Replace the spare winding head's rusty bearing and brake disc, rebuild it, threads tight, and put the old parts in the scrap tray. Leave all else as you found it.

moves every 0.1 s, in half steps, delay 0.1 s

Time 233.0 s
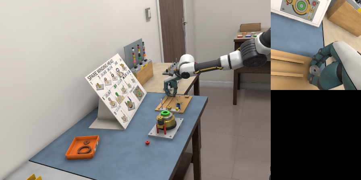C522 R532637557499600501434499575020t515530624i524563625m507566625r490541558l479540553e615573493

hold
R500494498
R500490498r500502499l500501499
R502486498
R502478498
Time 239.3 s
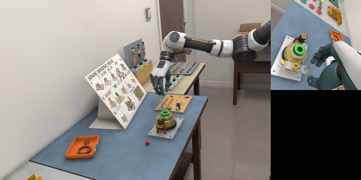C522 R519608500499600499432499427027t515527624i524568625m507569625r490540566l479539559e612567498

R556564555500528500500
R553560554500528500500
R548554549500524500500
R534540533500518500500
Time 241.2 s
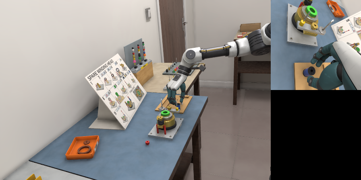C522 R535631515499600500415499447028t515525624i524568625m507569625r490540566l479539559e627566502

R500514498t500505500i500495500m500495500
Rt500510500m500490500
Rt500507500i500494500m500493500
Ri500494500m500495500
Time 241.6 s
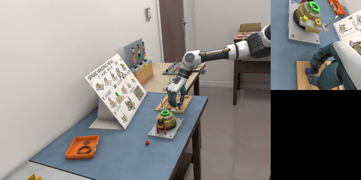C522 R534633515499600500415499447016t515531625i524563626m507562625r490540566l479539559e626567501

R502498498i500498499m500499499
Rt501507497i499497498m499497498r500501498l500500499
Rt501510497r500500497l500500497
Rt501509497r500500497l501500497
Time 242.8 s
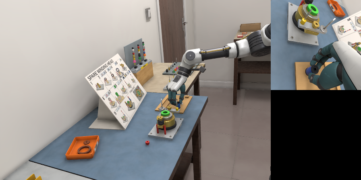C522 R534629515499600500415499447014t515533624i524562625m506561625r490541558l479540553e627565503

R473426471
R459426456
R448432444498500500500r500502499l500501499
R443432439
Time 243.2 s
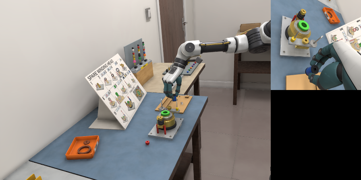C522 R527615507499600499415499447014t515533624i524562625m506561625r490542556l478541551e624564503

R444436443
R447438446
R456450452
R467468462
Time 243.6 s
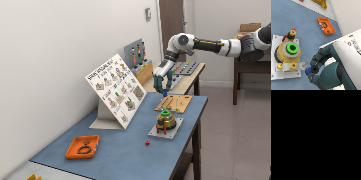C522 R515603497499600499415499447014t515533624i524562625m506561625r490543556l478542551e612569496

R480490476
R491508488
R499514496
hold
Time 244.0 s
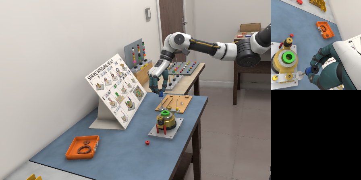C522 R512604494499600499415499447014t515533624i524562625m506561625r490543556l478542551e608572492

hold
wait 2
R502498498
R502502498
R502504498
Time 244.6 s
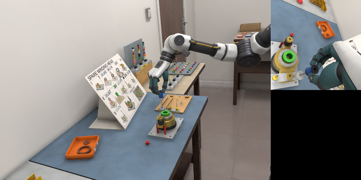C522 R512604494499600499415499447014t515533624i524562625m506561625r490543556l478542551e608572492

R502506498
R502508498
R502508498
R502506498
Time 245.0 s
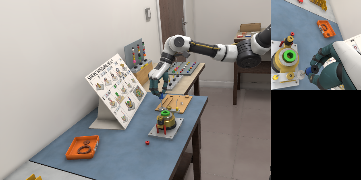C522 R512606494499600499415499447014t515533624i524562625m506561625r490543556l478542551e608573491

R502502498
Rt499507498
hold
hold
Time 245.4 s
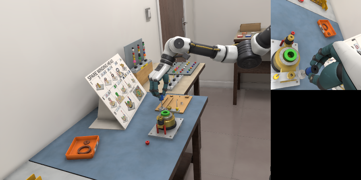C522 R512607494499600499415499447014t514533624i524562625m506561625r490543556l478542551e608573491

R502510498
R502524498
R502538498
R500540498
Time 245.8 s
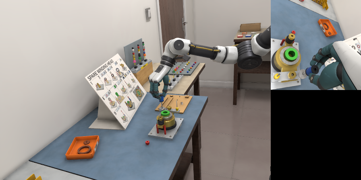C522 R513611494499600499415499447014t514532624i524562625m506561625r490543556l478542551e608574489

R500534498
R502520498t501505499i500497500m500497499
R502508498t500502500i500499500m500499500
Rt500499500i500501500m500501500
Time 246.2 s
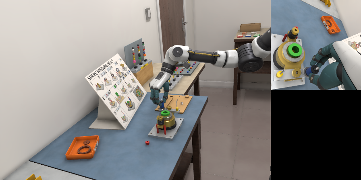C522 R512618494499600499415499447015t514532624i524562626m506561625r490543556l478542551e608576487

Rt500497500i500504500m500503500
R502494498t500496500i500505500m500505500
R502482498t500496500
R502466498m500504500r500499504l500499503
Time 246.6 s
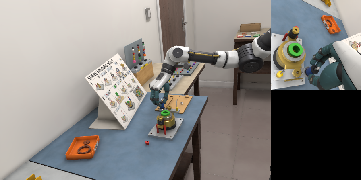C522 R512617494499600499415499447022t514528624i524566626m506565625r490543556l478542551e608576487

R502442500t501498500i500501500
R505426503t502501500i500499500m500499500r500498509l501498508
R513438513t502506499i500497499m500497499l501498506
R524468525t501502500i500498500m500498500r500499505l501499505
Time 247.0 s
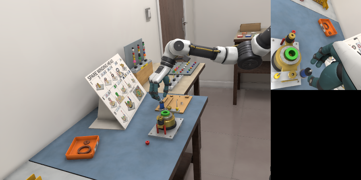C522 R513606494499600499415499447025t515527624i524567625m506567625r490541563l478540557e609571493

R539510545t500503500i500498500m500499500l500500501
R550538558t500497501i500501501m500501501l500500501
R559554569t500503499i500498499m500498499l500500499
R559558573t500499500i499500500m500499500l501500500
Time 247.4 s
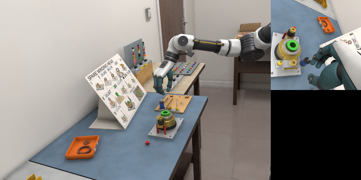C522 R521610504499600499415499447022t515529624i524565626m506566625r490540566l478539560e620565502

R559558573i499500500
R559558571i500501501
R559556569
R553550562i501500500
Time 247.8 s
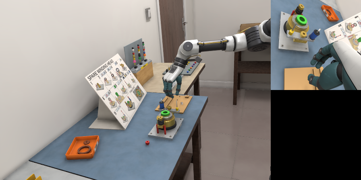C522 R534622520499600499415498447021t515529624i523565626m506565625r490540566l479539559e627559507

R539536545
R525522527502500500500
R511508512
R504500501
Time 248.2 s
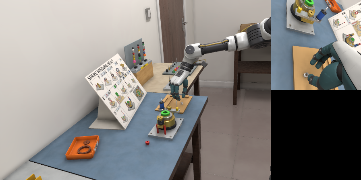C522 R541630529499600499415499447021t515529624i524565626m506564625r490540566l479539559e628558508

hold
hold
hold
R502504498
R503512497
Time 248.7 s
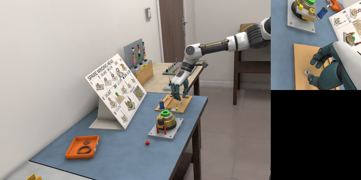C522 R541630529499600500415499447021t515529624i524565626m506564625r490540566l479539559e628559507

R503522497
R501524496
R499522496
R499514496t500504500i500494500m500495500
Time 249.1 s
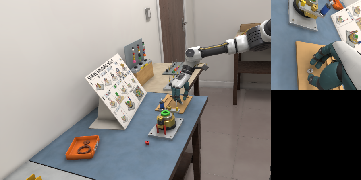C522 R541635528499600499415499447021t515529624i524565626m506564625r490540566l479539559e626562505

R502506498
Ri500494500m500495500
Rt500503500i500494499m500495500
Rt500503500i500494500m500495500
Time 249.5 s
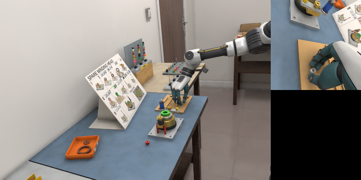C522 R541637528499600499415499447012t515533624i524559626m506559625r490540566l479539559e626563504

Rt500503500i499494500m500495500
Rt500504500i499495500m500495500
Rt500501499i499498499m500499499
Rt500506498i499498498m500498498r500500498l500500499
